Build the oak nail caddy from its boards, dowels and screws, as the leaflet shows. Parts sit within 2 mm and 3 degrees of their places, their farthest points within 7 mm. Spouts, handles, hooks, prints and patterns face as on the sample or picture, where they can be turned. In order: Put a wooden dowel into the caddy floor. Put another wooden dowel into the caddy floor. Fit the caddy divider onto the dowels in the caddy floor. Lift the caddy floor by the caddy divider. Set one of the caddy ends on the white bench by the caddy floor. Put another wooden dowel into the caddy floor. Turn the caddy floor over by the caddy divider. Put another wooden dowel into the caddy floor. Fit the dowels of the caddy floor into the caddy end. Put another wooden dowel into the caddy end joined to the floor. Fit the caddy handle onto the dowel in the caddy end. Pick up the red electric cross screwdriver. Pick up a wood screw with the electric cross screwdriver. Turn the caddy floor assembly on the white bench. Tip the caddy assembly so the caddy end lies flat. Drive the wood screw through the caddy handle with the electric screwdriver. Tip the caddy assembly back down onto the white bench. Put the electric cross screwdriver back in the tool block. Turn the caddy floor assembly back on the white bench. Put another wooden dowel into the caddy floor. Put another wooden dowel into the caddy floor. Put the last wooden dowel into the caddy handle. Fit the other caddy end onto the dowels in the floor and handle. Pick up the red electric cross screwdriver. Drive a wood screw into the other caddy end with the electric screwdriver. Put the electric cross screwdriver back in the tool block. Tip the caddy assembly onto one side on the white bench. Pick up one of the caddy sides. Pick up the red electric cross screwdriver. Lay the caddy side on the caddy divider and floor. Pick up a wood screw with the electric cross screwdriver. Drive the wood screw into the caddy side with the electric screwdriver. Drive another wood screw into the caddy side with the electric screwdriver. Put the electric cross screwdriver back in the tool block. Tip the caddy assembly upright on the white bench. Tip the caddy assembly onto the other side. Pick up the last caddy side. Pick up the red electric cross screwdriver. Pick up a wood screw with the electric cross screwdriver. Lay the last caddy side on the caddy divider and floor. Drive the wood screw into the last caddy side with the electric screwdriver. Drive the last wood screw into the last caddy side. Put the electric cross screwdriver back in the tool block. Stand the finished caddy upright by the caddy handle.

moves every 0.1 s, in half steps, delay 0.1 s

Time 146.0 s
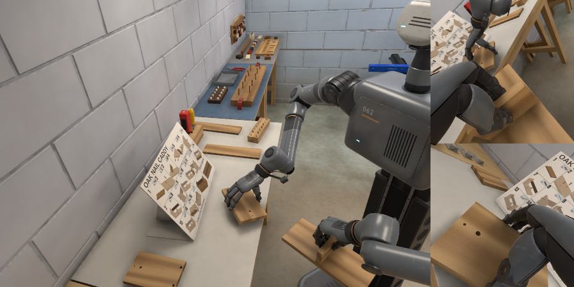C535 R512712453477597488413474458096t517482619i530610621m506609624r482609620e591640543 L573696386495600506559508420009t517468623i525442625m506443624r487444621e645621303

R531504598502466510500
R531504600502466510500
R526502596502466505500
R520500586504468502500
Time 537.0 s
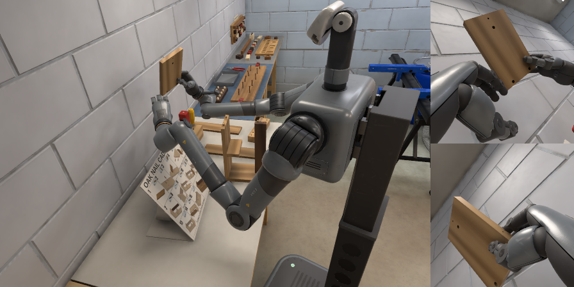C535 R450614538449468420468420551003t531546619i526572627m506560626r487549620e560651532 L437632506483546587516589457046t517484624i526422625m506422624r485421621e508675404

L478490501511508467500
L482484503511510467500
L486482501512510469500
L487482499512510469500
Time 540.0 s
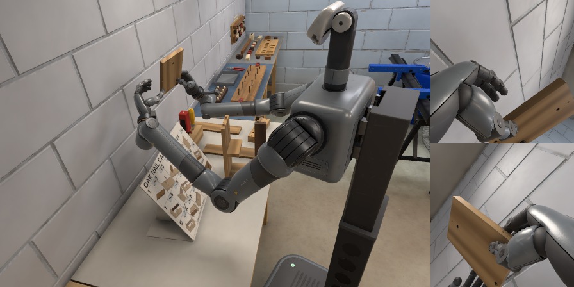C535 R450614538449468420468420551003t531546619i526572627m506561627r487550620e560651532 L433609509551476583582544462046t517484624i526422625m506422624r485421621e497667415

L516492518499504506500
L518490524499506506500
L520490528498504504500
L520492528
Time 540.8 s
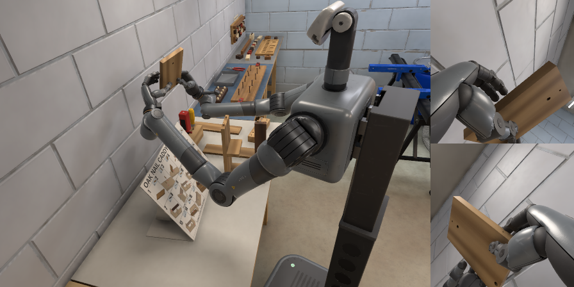C535 R450614538449468420468420551003t531546619i526572627m506561627r487550620e560651532 L440606519556480581578547458046t517484624i526422625m506422624r485421621e496665419

L505498506
hold
hold
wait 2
Lt500497500i500503500m500502500r500503500
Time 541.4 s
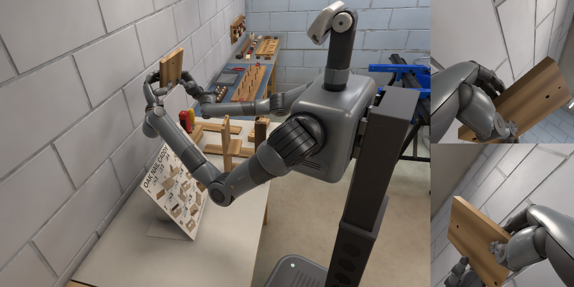C535 R450614538449468420468420551003t531546619i526572627m506561627r487550620e560651532 L441606520555480581578547458046t517484624i526422625m506422624r485421621e496665419

Lt500495500i500505500m500505500r500505500
Lt500495500r500505500
Lt500495500i500505500m500504500r500505500
Lt500495500i500505500m500504500r500505500
Li500505500m500504500r500505500
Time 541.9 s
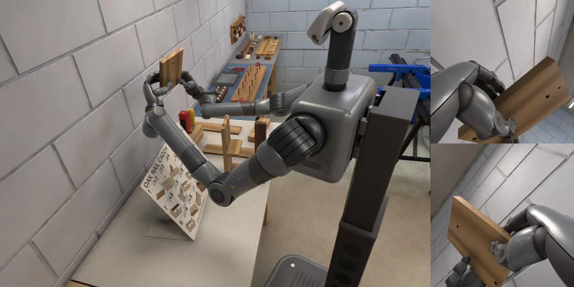C535 R450614538449468420468420551003t531546619i526572627m506561627r487550620e560651532 L441606520555480581578547458036t517479624i526427625m506427624r485427621e496665419

Lt500496500i500505500m500504500r500505500
Lt500495500i500505500m500504500r500505500
Lt500495500i500505500m500504500r500505500
Lt500495500i500505500m500504500r500505500
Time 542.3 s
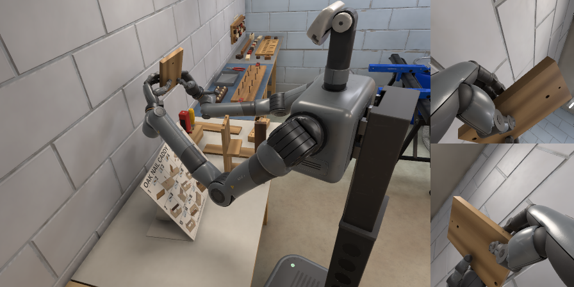C535 R450614538449468420468420551003t531546619i526572627m506561627r487550620e560651532 L441606520555480581578547458025t517475624i525433625m506432624r486433621e496665419

Lt500495500i500505500m500504500r500505500
Lt500497500i500505500m500504500r500505500
Lt500500499i500505500m500504500r500505500
Li500501500m500504500r500505500
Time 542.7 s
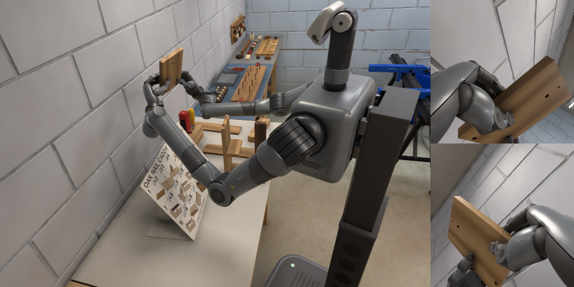C535 R450614538449468420468420552003t531546619i526572628m506561627r487550620e560651532 L441606520555480581578547458015t517470624i525439625m506437624r486440621e496665419

Lm500504500r500506500
Lm500505500r501506500
Lm500505500r500501499
Lt500499500m500505500
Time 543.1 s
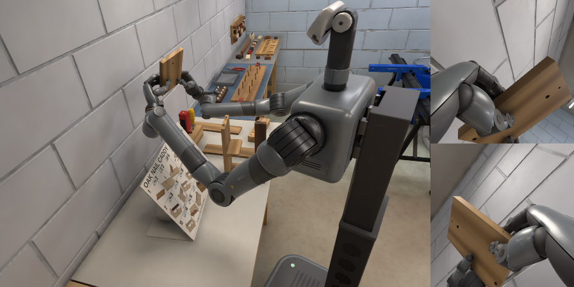C535 R450614538449468420468420551003t531546619i526572627m506561627r487550620e560651532 L441606520555480581578547458015t517472623i525440625m506442624r487444622e496665419

Lt501490498i500506498m500502499r500503499
Rt499539468i496459484r500496498 Lt503470489i499517493m500507496r500504498
Lt506455476i498525487m500512492r501506497
Lt507452471i498527485m500515491r501508496
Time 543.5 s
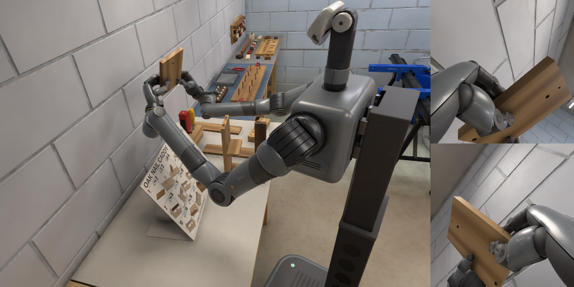C535 R450614538450469420468420551003t531546619i526572628m506560627r487550620e560651532 L441606520555480581578547458010t517470623i524443624m506443625r487445621e496665419

Lt508452471i498528485m500516491
Lt508453472r501507497
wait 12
R500500500t499523487i499478495m500495498r500498499
Rt500501500i500499500m500499500r500499500
Rt500499500i500501500m500501500r500501500
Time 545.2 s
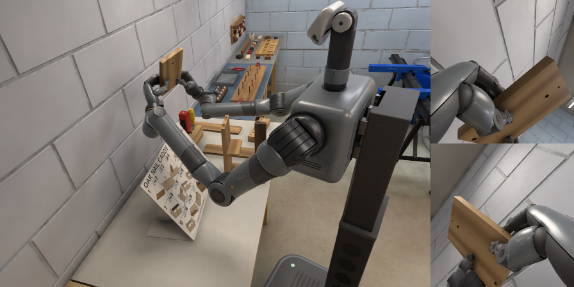C535 R450615538449468420468420551004t531546619i526573628m506561627r487550620e560651532 L441606520555480581578547458009t517468623i524442624m506443624r487444621e496665419

Rt499499500i500501500m500502500r500502500
Rt499499499i500502499m500503499r500503500
Rt499499499i500502499m500503499r500503500
Rt494489502i500502498m500507499r499513500
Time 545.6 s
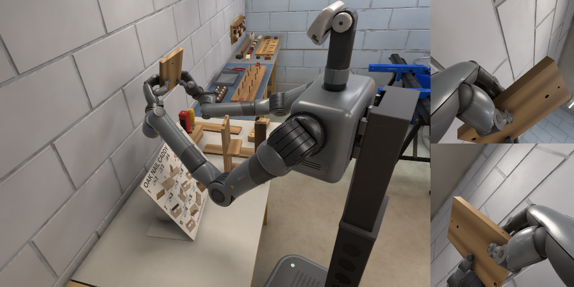C535 R449614538450468420468421552009t531543620i526575628m506563627r487552620e560650532 L441606520555480581578547458009t517468623i524442624m506443624r487444621e496665419

Rt491477504i500504498m500511499r498518501
Rt487472503i501506498m500514499r498522501
Rt491476502i501509499m500515499r498520501
Rt495481501i501512500m500516500r499516501
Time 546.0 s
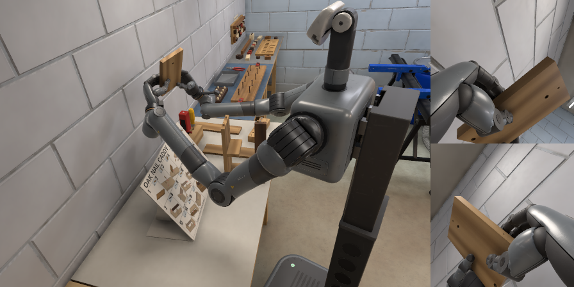C535 R449614538449468420468421552042t521519623i527580625m506576625r485573621e560651532 L441606520555480581578547458009t517469623i524442624m506443624r487445621e496665419

Rt498483501i501514500m500517500r498518500
Rt499488500r499514499
hold
Ri500501500
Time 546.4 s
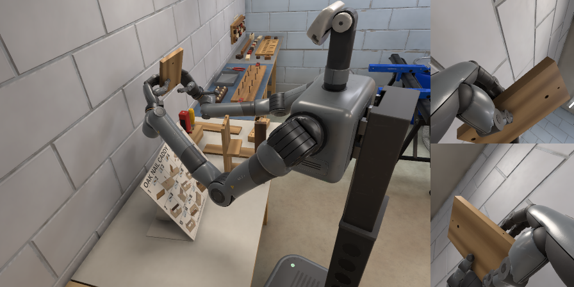C535 R449615538449468420468421552077t517500624i528595625m506594625r483593621e560651532 L441606520555480581578547458009t517469623i524442624m506443624r487445621e496665419

Rr500501500 Lm500517491r500506498
hold
hold
hold
hold
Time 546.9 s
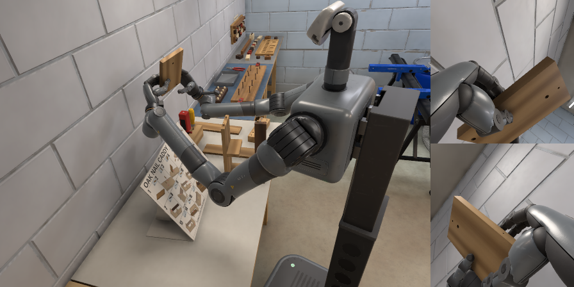C535 R449615538449468420468421552079t517499624i528595625m506595625r483595621e560651532 L441606520555480581578547458009t517469623i524442624m506443624r487444621e496665419

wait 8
R503500500
R505500504
R508504511
R512506521
R518510529
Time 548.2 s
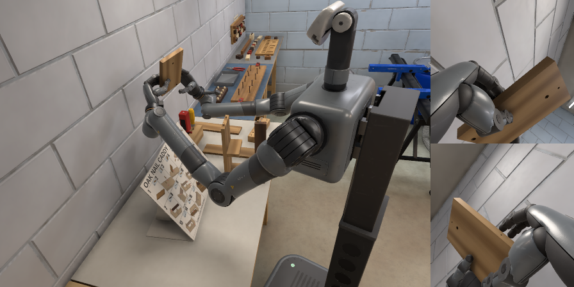C535 R451615541450468420468421552079t517499624i528595625m506595625r483595621e561650533 L441606520555480581578547458009t517469623i524442624m506443624r487444621e496665419

R524514540
R530516548
R531516549
R526516543
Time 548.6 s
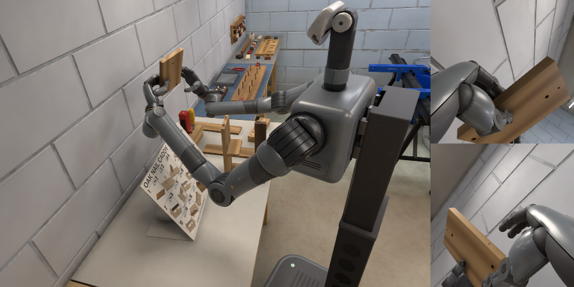C535 R457619550449468420468421552079t517499624i528595625m506595625r483595621e563650536 L441606520555480581578547458009t517469623i524442624m506443624r487444621e496665419

R517510527
R511504515
hold
hold
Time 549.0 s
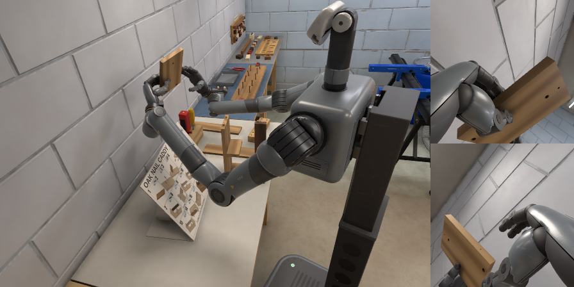C535 R459620555449468420468421552079t517499624i528595625m506595625r483595621e563649537 L441606520555480581578547458009t517469623i524442624m506443624r487444621e495665419

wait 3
R499498498
Lm500518490r500505498
hold
hold
L510492503500498500500
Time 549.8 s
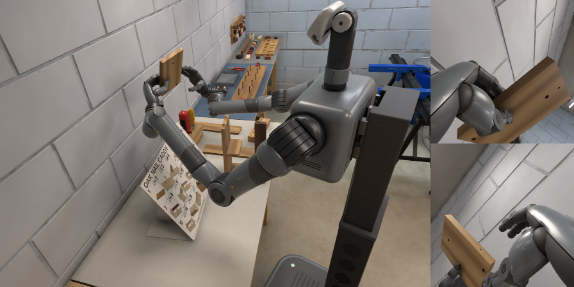C535 R459620554450468420468421552079t517499624i528595625m506595625r483595621e563649537 L441606520555480581578547458009t517469623i524443624m506444624r487444621e496665419

L522486506498494501500
L540474511497488502500
L556462516497484502500
L567456518497482502500
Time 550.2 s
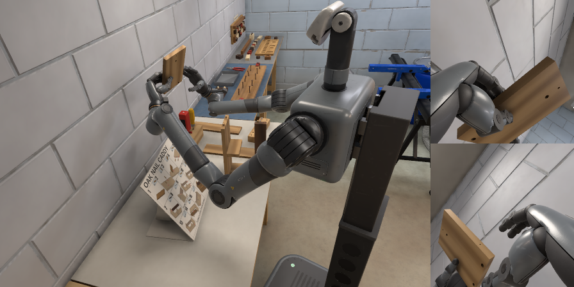C535 R459620555450468420468421552079t517499624i528595625m506595625r483595621e563649537 L445603522552482584579547461009t517469623i524443624m506444624r487444621e496666417

L570456518498482504500
L570456518499482506500e555524549
L574462518499480508500e567522555
L573476509499480513500e557520531
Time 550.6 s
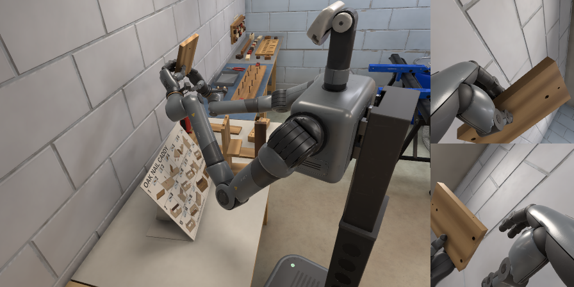C535 R459620554450468420468421552079t517499624i528595625m506595625r483595621e563649537 L461593527539486591583549472009t517469623i524443624m506444624r487444621e507671423

L567498494502484520500e535522490
L559522479507488527500e515524452
L553540471508492531500e507522428
L551550468509494533500e504520420
